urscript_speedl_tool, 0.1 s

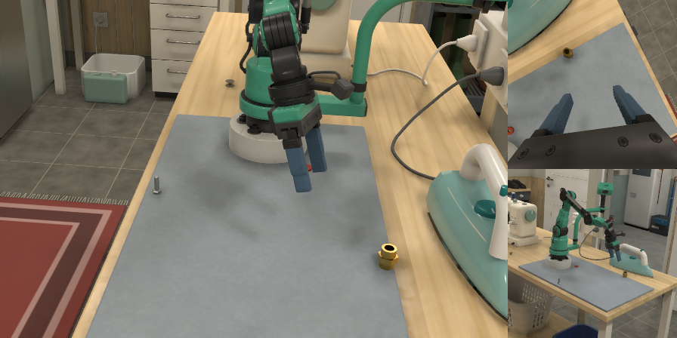R 90 392 715, 27 94 -19, -37 -8 -92, 58. Camera 535, 2 48 88, 100 -5 0

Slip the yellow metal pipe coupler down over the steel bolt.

speedl(in_tool([0.106, -0.102, 0.220, 0.21, 0.32, 0.01]), a=5)
rq_move(60)
